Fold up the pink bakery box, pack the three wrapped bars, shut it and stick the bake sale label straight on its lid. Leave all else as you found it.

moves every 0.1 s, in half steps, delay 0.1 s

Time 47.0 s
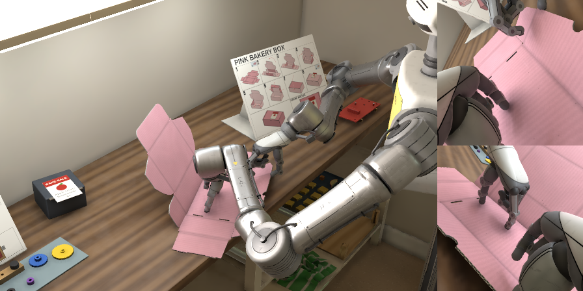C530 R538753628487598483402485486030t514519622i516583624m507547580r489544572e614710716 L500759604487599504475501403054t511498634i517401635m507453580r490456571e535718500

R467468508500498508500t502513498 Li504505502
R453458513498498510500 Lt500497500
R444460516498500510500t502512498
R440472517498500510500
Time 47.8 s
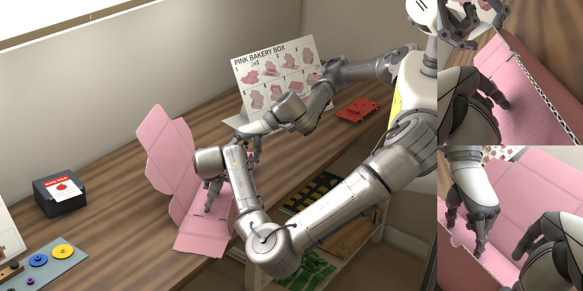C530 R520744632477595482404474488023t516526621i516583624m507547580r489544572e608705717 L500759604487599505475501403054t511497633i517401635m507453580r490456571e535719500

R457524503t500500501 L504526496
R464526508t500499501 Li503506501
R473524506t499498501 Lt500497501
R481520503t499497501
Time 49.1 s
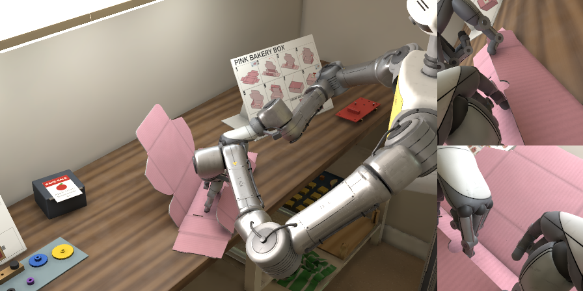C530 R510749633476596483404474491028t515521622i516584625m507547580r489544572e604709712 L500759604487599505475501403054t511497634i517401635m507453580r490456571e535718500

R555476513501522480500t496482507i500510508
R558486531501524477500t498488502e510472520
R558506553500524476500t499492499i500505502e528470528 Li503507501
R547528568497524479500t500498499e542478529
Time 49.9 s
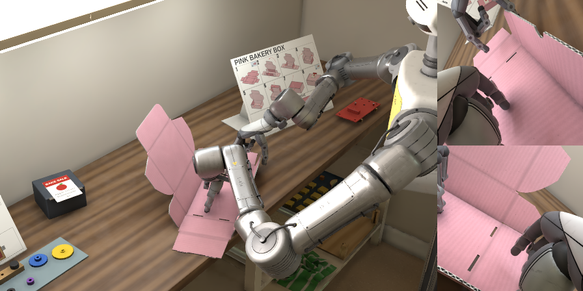C530 R527753651496599486403500523056t511501633i516598635m507547580r489544572e613703719 L500759604487599505475501403054t511498634i516402635m507453580r490456571e535718500

R426486486
R441488467t500502500e436502468
R453488451t500503500e438506464 Li503506502
R468492437e443514460
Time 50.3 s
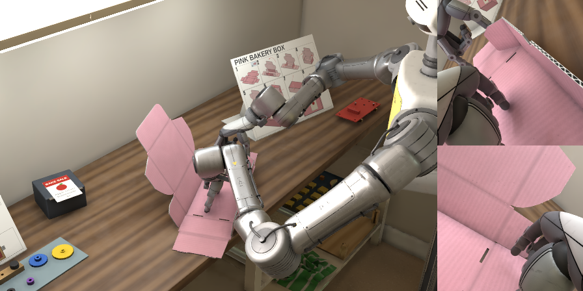C530 R513752649497599486403501523055t511502634i516598635m507547580r489544572e601702715 L500759604487599505474501403054t511497634i516402635m507453580r490456571e535718500

R482498433e451522458 Lt501494501
R498508435e464526460 L504526496
R510516440e475528463 L504526496
R521520449e487530471
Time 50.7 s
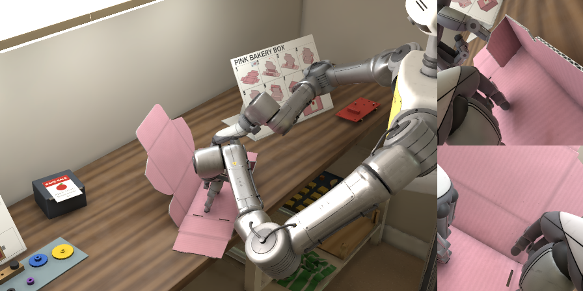C530 R508751636497599486403500523052t511504634i516598635m507547580r489544572e591706707 L500759604487599505474501403053t511497634i516401636m507453580r490456571e535718500

R528522459e497530479 Lt501495500i503506500
R524518473t500499500e502522487
R512508489
R494494514t500498500
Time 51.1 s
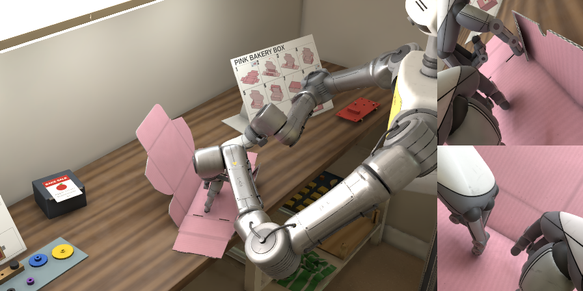C530 R513755627497599486403500523052t511505634i516598635m507547580r489544572e590712702 L500759604487599504474501403053t511497634i516401635m507453580r490456571e535718500

R477478543 Lt501495500i502506501
R474474567
R485482579 Li502507501
R497496578491500502500e551474548
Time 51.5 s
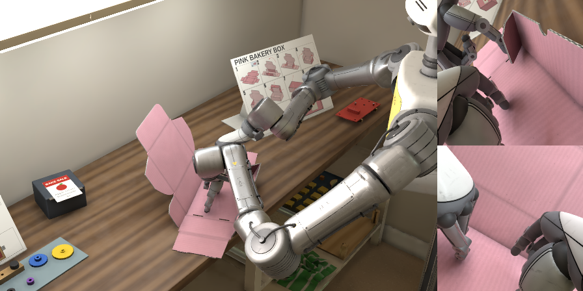C530 R510752635497599486403500523053t511504634i516598635m507547580r489544572e592708706 L500759604487599504474501403053t511497634i516401635m507453580r490456571e535718500

R506504573478500506500e570480550
R512508570471502507500
R512512567468502507500
R505514574467500508500
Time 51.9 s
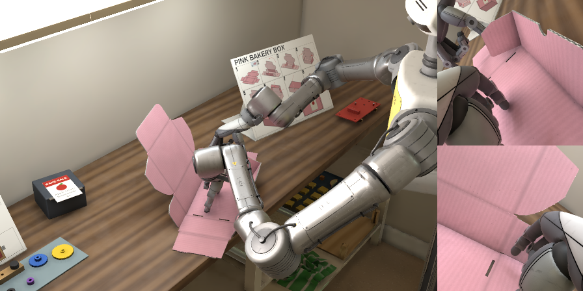C530 R510752650494596474403500523053t511503634i516598635m507547580r489544572e605703716 L500759604487599505474501403054t511497634i516401635m507453580r490456571e535718500

R495512588467500508500
R475508579474500507500
R451504550486500505500 Li503507501
R448502502
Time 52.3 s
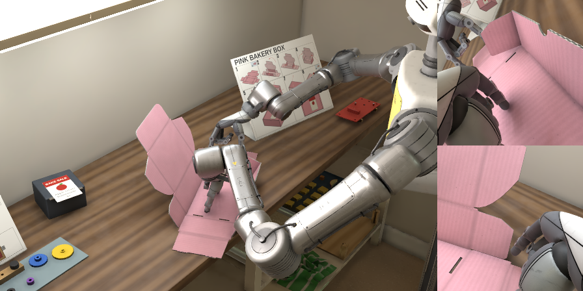C530 R509754666489588453403501523053t511503634i516598635m507547580r489544572e618699723 L500759604487599505474501403054t511497634i516401635m507453580r490456571e535718500

R467502457
R507496442503502500500e489524485
R549488450507502499500
R566484457511500498500 Lt501495501i503507502
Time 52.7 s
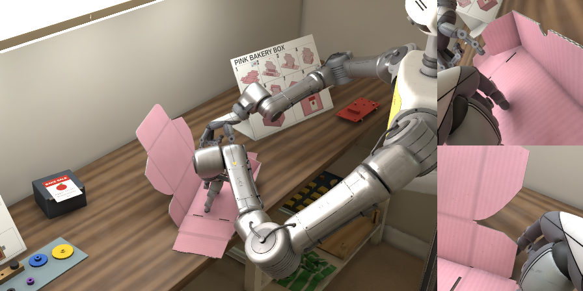C530 R502754661489587452403500523053t511503634i516599635m507547580r489544572e612702720 L500759604487599505474501403053t511497634i516401635m507453580r490456571e535718500

R558482451516500497500
R536484438519500494500i501499500
R515486427523498493500 Li503506501
R495490423529498493500
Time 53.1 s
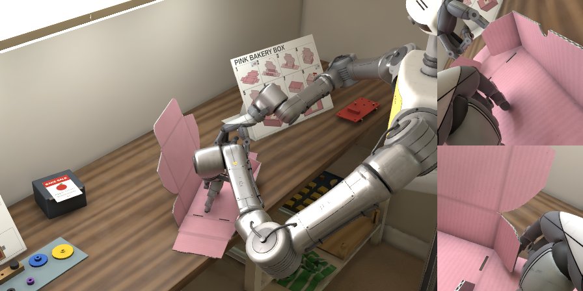C530 R514751651490592461403500524054t511503634i516599635m507547580r489544572e614704719 L500759604487599505475501403053t511497634i516402636m507453580r490456571e535718500

R483498424532498490500e396508448
R471506429530498492500e397506442
R463514441524498494500e411506440
R461520457517500495500
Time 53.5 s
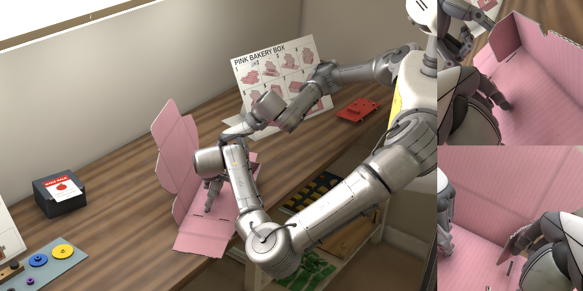C530 R512751637495598481403500524054t511503634i516599635m507547580r489544572e596707709 L500759604487599505474501403053t511497634i516402636m507453580r490456571e535718500

R462522473510500496500 Li503506500
R474518486
R488508495
hold
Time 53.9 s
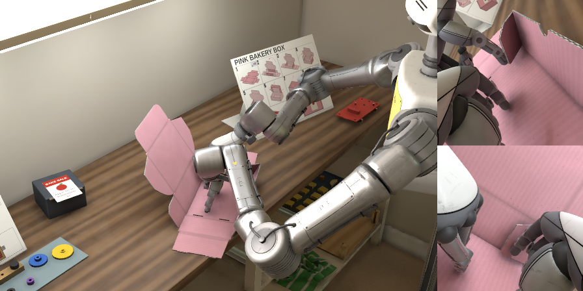C530 R505755631498599489403500524053t511503634i516598635m507547580r489544572e586709701 L500759604487599504475501403053t511496634i516401635m507453580r490456571e535718500

hold
hold
R511478501500498500500t501503500i500496500
R524452503t501507497i500493496
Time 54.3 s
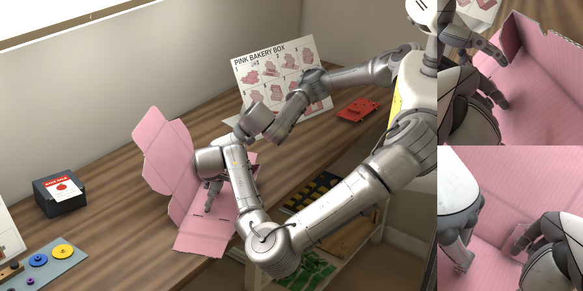C530 R504755631498599489403500524053t511503634i516598635m507547580r489544572e586709701 L500759604487599504475501403053t511496634i516401635m507453580r490456571e535718500

R524426505500494500500t502509494i500490493 Li503507502
R517414507500488500500t503510491i500490490e494444529
R514426522504478502500t501505495i500496495 Lt501496500
R516452542506470503500t501504495i500497495
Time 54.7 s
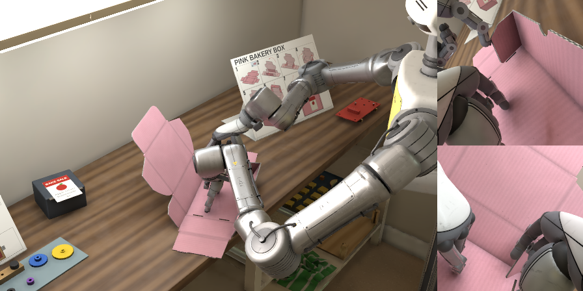C530 R509741632497599489402499519037t513514628i517586628m507547580r489544572e586701705 L500759604487599504474501403053t511496634i516401635m507453580r490456571e535718500

R517478555504466504500t501503497
R515494559504464504500i500500499
R514504560505464506500t500507501i501492499m500500499r500500498 Lt500497500
R515504559505464506500t500498502i500499500m500500501r500500499
